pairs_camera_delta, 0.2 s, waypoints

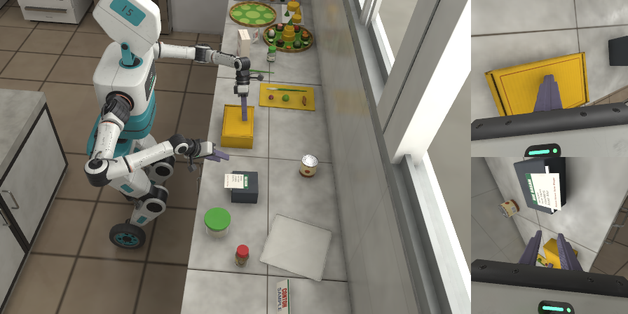R -56 4 1765, 61 20 77, -80 16 58, 36. L 45 -188 2029, 5 93 35, -7 35 -93, 0. Base. Camera 1434, 5 -68 -73

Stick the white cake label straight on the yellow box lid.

R: position x=-16 y=+94 z=-34 rotation rx=-9.3 ry=-1.9 rz=-15.7 | L: position x=-1 y=+3 z=+4 rotation rx=+0.3 ry=-0.3 rz=+0.3 | base forward=+0 left=+0 turn_left=+0.0
